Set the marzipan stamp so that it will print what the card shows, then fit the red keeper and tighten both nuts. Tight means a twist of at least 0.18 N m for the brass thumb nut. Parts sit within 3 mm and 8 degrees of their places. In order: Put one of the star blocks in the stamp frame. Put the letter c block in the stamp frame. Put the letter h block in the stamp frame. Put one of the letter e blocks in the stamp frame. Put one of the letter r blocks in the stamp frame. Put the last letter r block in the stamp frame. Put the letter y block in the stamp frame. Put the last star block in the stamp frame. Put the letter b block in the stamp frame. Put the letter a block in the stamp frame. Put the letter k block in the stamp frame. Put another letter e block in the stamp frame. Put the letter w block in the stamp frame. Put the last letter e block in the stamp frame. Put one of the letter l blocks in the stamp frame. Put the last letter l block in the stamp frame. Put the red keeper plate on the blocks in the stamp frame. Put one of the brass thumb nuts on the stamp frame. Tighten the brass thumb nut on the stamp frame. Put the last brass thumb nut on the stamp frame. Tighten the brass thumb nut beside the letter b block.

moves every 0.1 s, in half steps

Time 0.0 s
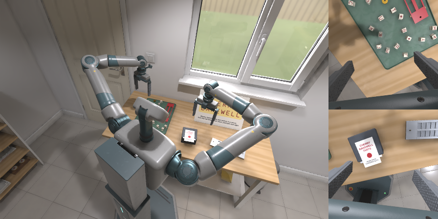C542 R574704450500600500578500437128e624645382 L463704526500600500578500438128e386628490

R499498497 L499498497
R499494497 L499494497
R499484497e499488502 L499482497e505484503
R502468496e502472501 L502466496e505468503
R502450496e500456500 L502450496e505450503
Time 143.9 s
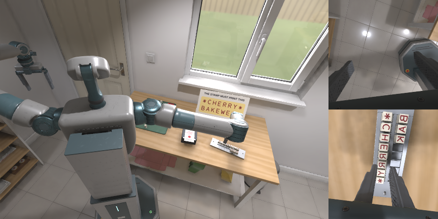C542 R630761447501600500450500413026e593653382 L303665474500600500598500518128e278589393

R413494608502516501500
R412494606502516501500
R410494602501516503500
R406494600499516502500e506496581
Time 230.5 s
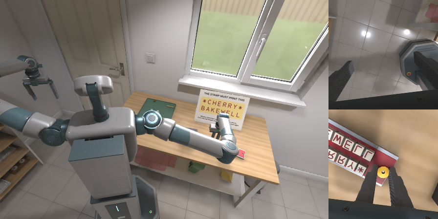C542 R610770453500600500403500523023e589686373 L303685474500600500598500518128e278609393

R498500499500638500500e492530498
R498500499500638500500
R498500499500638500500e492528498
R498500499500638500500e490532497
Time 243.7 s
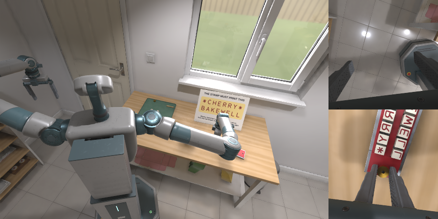C542 R610770453500600500464500407025e590680375 L303685474500600500598500517128e278609393

R498498499500636500500e496522495
R500498500500636500500
R500498500500638500500e494526495
R500498500500638500500
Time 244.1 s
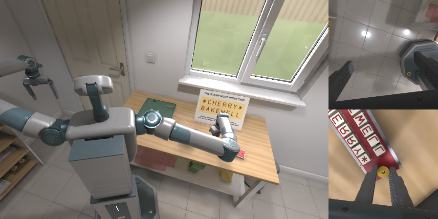C542 R610770453500600499404500472025e589683374 L303685474500600500598500518128e278609393

R500498500500638500500e492528494
R498498499501636498500
R498500499501636498500e492530494
R498500499501636498500e491532495
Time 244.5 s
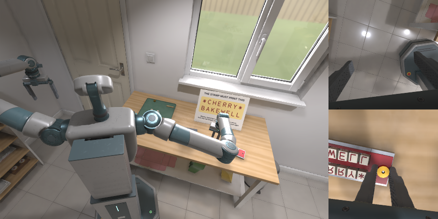C542 R610770453500600499414500550025e588687374 L303685474500600500598500518128e278609393

R500500500501638498500
R500500500500638500500e492528498
R500500500500638500500e490532497
R501500498500636500500
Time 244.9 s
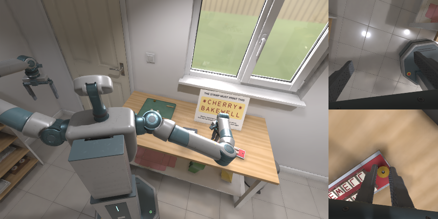C542 R610770454500600500477500597025e587692373 L303685474500600500598500518128e278609393

R501500498500636500500e488534496
R501500498500636500500e488538501
R501500498500638500500
R501500498500638500500e486542502
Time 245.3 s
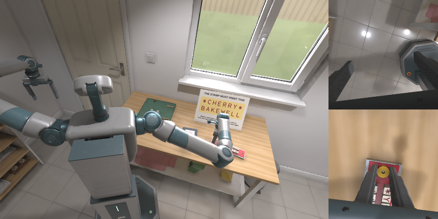C542 R610770454500600500555500584025e585698373 L303685474500600500598500518128e278609393

R501500498500638500500e485544503
R501500498500630500500
R499500497500592500500
R499500497500548500500
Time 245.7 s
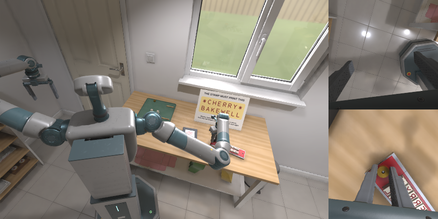C542 R610770454500600500597500524025e583704373 L303685474500600500598500518128e278609393

Re496510503
R499498497500502500510
hold
hold
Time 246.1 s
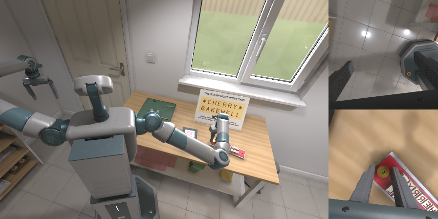C542 R610770453500600500598500517035e582705373 L303685474500600500598500518128e278609393

hold
R500498500500492500500
R500498500500454500500
R500498500500410500500e511470497
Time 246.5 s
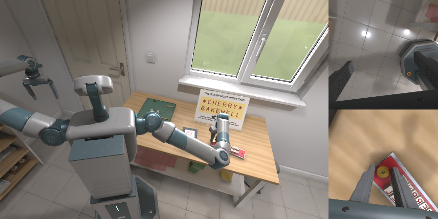C542 R610770454500600500595500531035e583704374 L303685474500600500598500518128e278609393

R499498497500378500500e512464495
R499498497500364500500
R499498497500362500500e513462497
R498498499500360500500
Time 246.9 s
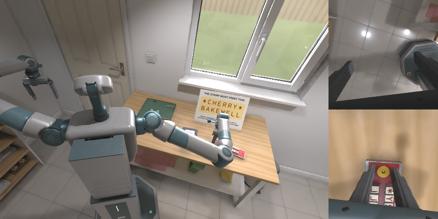C542 R610770453500600499545501589035e585697373 L303685474500600500598500518128e278609393

R500498500502360501500e510468498
R498496499502360501500e510468498
R499498497502362501500
R499498497501362498500e509468500
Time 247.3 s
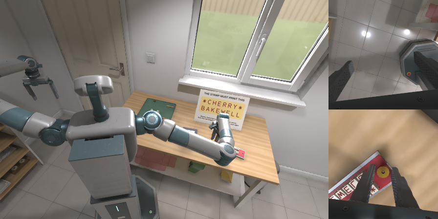C542 R610770454499600500465500594035e587692373 L303685474500600500598500518128e278609393

R501498498501362498500e508470502
R498498499500360500500e506474501
R498498499500360500500e507474504
R500498500500360500500e505478503
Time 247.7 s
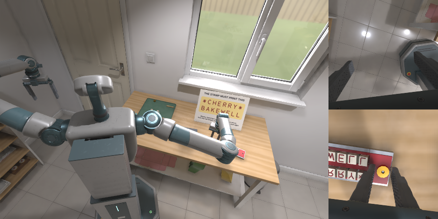C542 R610770454500600499407500537035e588687373 L303685474500600500598500518128e278609393

R501498498500362500500
R499498497500362500500e505476503
R499498497500362500500e505476503
R499498497500360500500e504484502
